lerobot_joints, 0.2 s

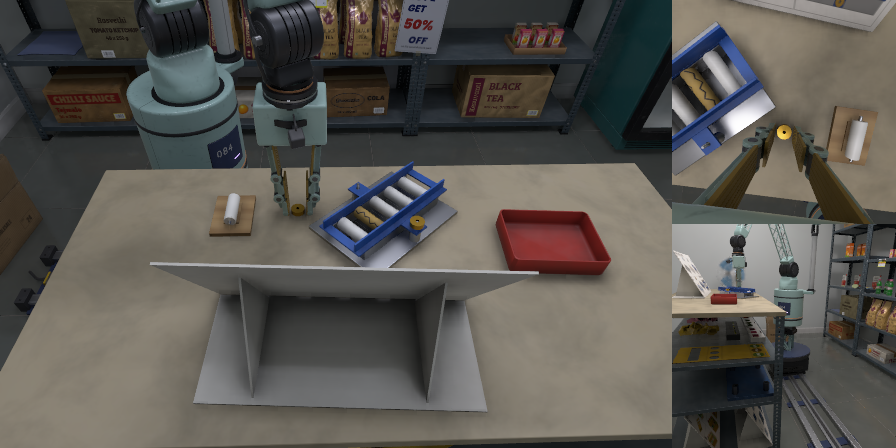R joints 22 26 127 -1 28 34, 567 -218 880, 0 0 -100, -82 -57 1, 34. Torso joints 18. Base. Camera 997 -743 1495, -38 59 -71, 84 55 1
{"j1.pos": 21.9, "j2.pos": 25.6, "j3.pos": 126.6, "j4.pos": -0.5, "j5.pos": 28.0, "j6.pos": 33.5, "grip.pos": 20, "t1.pos": 18.3, "forward.pos": 0.0, "left.pos": 0.0, "turn_left.pos": 0.0}

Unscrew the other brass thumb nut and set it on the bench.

{"j1.pos": 21.8, "j2.pos": 24.5, "j3.pos": 126.1, "j4.pos": -0.5, "j5.pos": 29.5, "j6.pos": 33.6, "grip.pos": 20, "t1.pos": 18.3, "forward.pos": 0.0, "left.pos": 0.0, "turn_left.pos": 0.0}
